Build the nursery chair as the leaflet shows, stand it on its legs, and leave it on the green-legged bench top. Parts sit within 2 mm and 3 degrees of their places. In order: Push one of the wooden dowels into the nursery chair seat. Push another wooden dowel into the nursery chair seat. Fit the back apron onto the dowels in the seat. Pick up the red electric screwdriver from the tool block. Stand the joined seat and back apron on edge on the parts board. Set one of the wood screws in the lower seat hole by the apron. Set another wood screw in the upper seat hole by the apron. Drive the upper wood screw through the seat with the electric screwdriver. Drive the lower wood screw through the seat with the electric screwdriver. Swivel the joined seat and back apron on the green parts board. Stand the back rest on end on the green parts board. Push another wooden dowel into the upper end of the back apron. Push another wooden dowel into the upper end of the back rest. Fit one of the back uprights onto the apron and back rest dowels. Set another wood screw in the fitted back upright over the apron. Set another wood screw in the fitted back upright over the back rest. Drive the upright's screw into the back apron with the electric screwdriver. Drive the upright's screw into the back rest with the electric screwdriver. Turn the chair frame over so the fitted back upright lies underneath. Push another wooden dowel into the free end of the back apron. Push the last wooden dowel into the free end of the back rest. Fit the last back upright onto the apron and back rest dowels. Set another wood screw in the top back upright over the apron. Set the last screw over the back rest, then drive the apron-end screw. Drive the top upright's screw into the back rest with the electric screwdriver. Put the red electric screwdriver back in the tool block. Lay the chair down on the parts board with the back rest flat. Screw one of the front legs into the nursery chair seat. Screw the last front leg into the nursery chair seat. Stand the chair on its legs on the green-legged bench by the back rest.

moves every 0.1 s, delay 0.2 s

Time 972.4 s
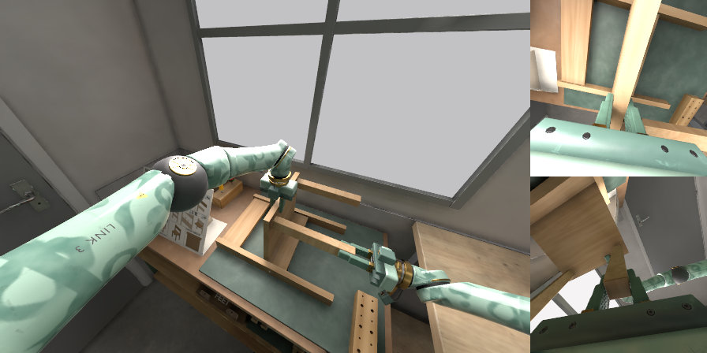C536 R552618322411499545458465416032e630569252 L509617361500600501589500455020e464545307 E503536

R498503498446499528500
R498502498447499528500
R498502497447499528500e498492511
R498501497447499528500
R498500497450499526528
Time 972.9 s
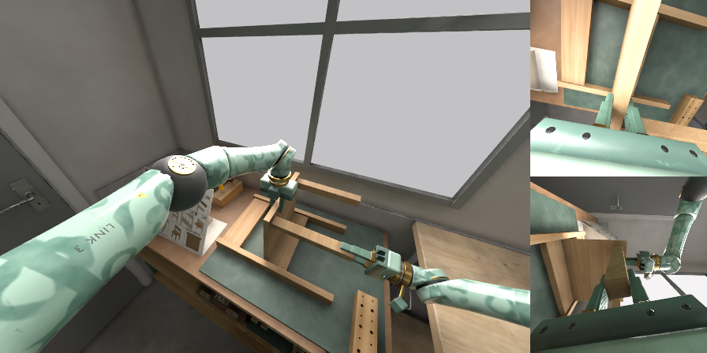C536 R552619322411500545493401487032e629565256 L509617361500600501589500455020e463545307 E503536

R498500497468500517500
R499500499487500507500
hold
hold
hold
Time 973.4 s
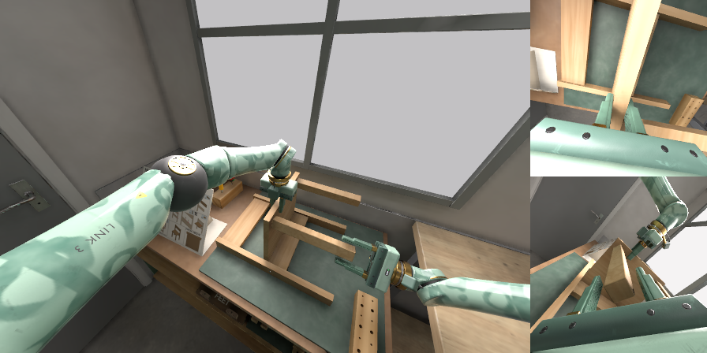C536 R552619321411501545525418551060e628562260 L509617361500600501589500455020e464545307 E503536

R501499499521500489500
R501499499542500478500
R500500499552500473500
R500500499552500473500e501506493
R500500499552500473500
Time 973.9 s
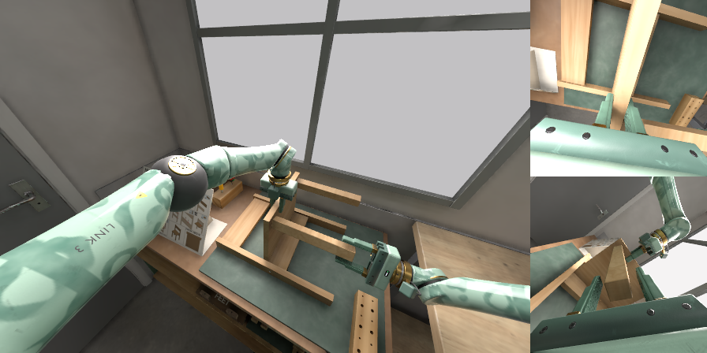C536 R552619321411501545512404525060e629563258 L509617361500600500589500455020e464545307 E503536

R500499499552500473500
R500500499553501472500
R500500499553501472500
R500500499552500473500
R500499499552500473500
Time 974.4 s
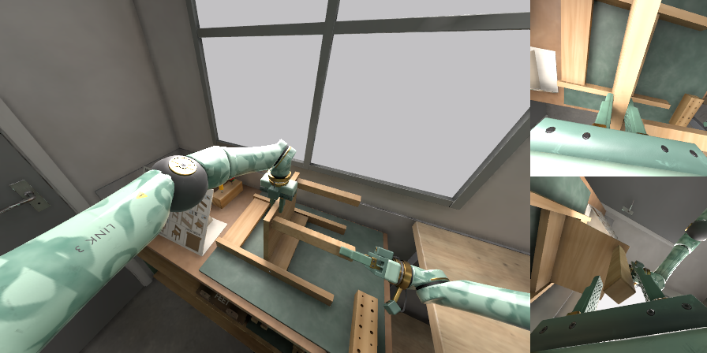C536 R552619321411500545468430437060e629567254 L509617361500600500589500455020e464545307 E503536

R500499499552500473500e500505494
R500500499553500472500
R500500500553500472500
R499500499552501473500
R500499499552500473500
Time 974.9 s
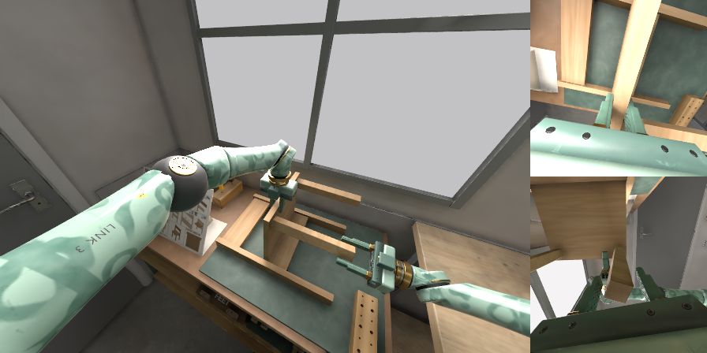C536 R552619321410500544458529414060e629571250 L509617361500600500589500455020e464545307 E503536

R500499499552500473500
R500500499553500473500e499507494
R499500499553500473500
R499499500552500473500
R500500499552500473500
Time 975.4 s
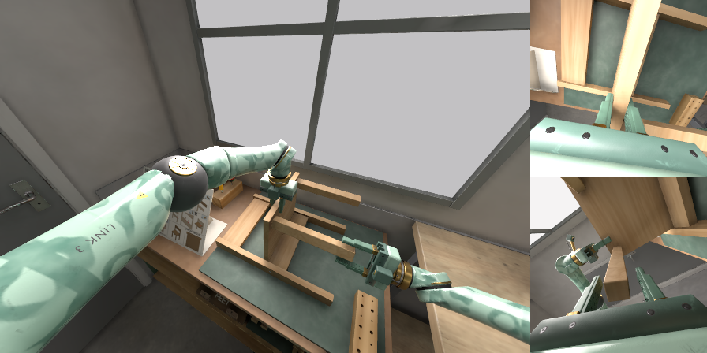C536 R552619321410500545491598481060e629575246 L509617361500600500589500455020e464545307 E503536

R500500499553500473500
R500500499549500475460
R500499499531500484460
R500499499512500494460
R500500500502500499490
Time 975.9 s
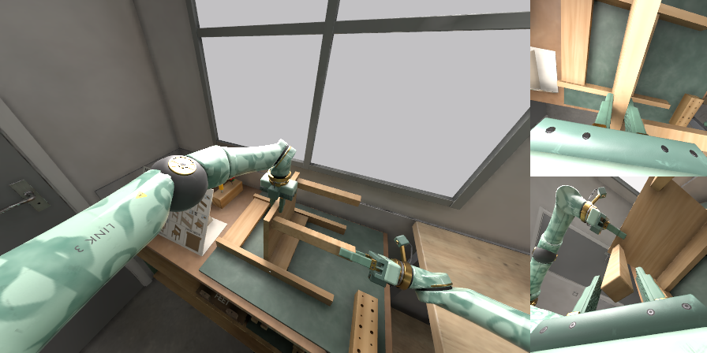C536 R552619321410501545534566567054e627580241 L509617361500600500589500455020e464545307 E503536

R500500500496500502490
R500499500479500511490e502494505
R500499500460500521500
R500499500449500526500
R500500500447501527500
